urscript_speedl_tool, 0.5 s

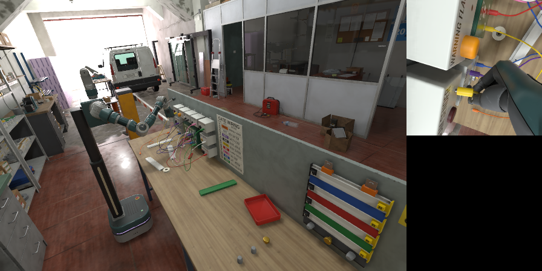R -352 608 1789, 8 47 88, 26 84 -47, 0, tips 12 45 125, 17 54 126, 6 45 64, -10 42 56, -22 42 51. Base. Camera 1763, -5 44 90, 99 11 0

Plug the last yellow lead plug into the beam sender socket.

speedl(in_tool([0.013, -0.008, -0.001, 0.01, 0.00, -0.01]), a=5)
rq_move(254)
set_thumb([0.000, 0.000, 0.000])
set_index([0.000, 0.000, 0.000])
set_middle([0.000, 0.000, 0.000])
set_ring([0.000, 0.000, 0.000])
set_little([0.000, 0.000, 0.000])
set_base([0.000, 0.000, 0.000])
